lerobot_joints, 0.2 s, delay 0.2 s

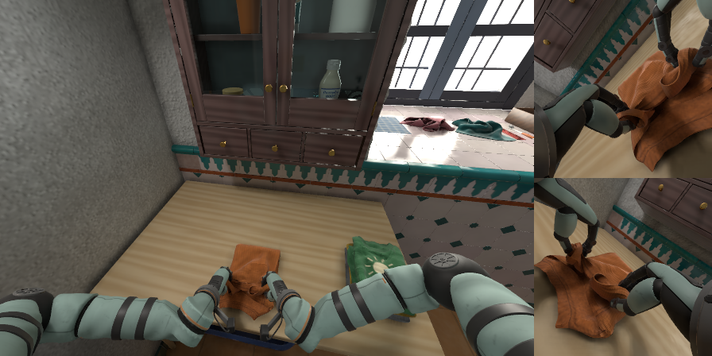R joints 70 22 -109 103 10 -71 146, 380 73 832, 17 35 -92, 89 34 30, 12, tips 13 27 104, 18 51 106, 3 53 105. L joints 29 56 -75 124 6 -86 122, 378 196 831, 30 1 -95, -95 -2 -30, 11, tips 13 -27 104, 18 -51 106, 4 -51 105. Torso joints 313. Base. Head 10 33. Camera 112 17 1458, 79 14 -59, 17 -98 -1
{"right_j1.pos": 70.0, "right_j2.pos": 22.2, "right_j3.pos": -108.9, "right_j4.pos": 103.3, "right_j5.pos": 10.4, "right_j6.pos": -71.4, "right_j7.pos": 145.5, "right_grip.pos": 15, "right_thumb_x.pos": 13.1, "right_thumb_y.pos": 27.1, "right_thumb_z.pos": 104.2, "right_index_x.pos": 17.9, "right_index_y.pos": 50.6, "right_index_z.pos": 105.7, "right_middle_x.pos": 3.0, "right_middle_y.pos": 53.1, "right_middle_z.pos": 105.4, "left_j1.pos": 29.0, "left_j2.pos": 56.2, "left_j3.pos": -75.3, "left_j4.pos": 123.8, "left_j5.pos": 6.0, "left_j6.pos": -86.1, "left_j7.pos": 121.6, "left_grip.pos": 14, "left_thumb_x.pos": 13.1, "left_thumb_y.pos": -27.2, "left_thumb_z.pos": 104.3, "left_index_x.pos": 18.3, "left_index_y.pos": -50.8, "left_index_z.pos": 106.1, "left_middle_x.pos": 4.3, "left_middle_y.pos": -51.1, "left_middle_z.pos": 105.2, "t1.pos": 313.3, "forward.pos": 0.0, "left.pos": 0.0, "turn_left.pos": 0.0, "pan.pos": 10.0, "tilt.pos": 33.0}

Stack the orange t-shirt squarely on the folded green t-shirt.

{"right_j1.pos": 75.5, "right_j2.pos": 21.5, "right_j3.pos": -108.3, "right_j4.pos": 103.9, "right_j5.pos": 26.2, "right_j6.pos": -68.0, "right_j7.pos": 141.3, "right_grip.pos": 39, "right_thumb_x.pos": 12.6, "right_thumb_y.pos": 17.6, "right_thumb_z.pos": 104.6, "right_index_x.pos": 18.0, "right_index_y.pos": 61.1, "right_index_z.pos": 105.7, "right_middle_x.pos": 3.5, "right_middle_y.pos": 61.2, "right_middle_z.pos": 105.6, "left_j1.pos": 34.7, "left_j2.pos": 60.4, "left_j3.pos": -75.5, "left_j4.pos": 125.7, "left_j5.pos": 21.0, "left_j6.pos": -79.7, "left_j7.pos": 115.3, "left_grip.pos": 39, "left_thumb_x.pos": 12.6, "left_thumb_y.pos": -17.6, "left_thumb_z.pos": 104.4, "left_index_x.pos": 18.0, "left_index_y.pos": -60.8, "left_index_z.pos": 104.7, "left_middle_x.pos": 3.5, "left_middle_y.pos": -61.3, "left_middle_z.pos": 105.0, "t1.pos": 312.4, "forward.pos": 0.0, "left.pos": 0.0, "turn_left.pos": 0.0, "pan.pos": 10.0, "tilt.pos": 33.0}
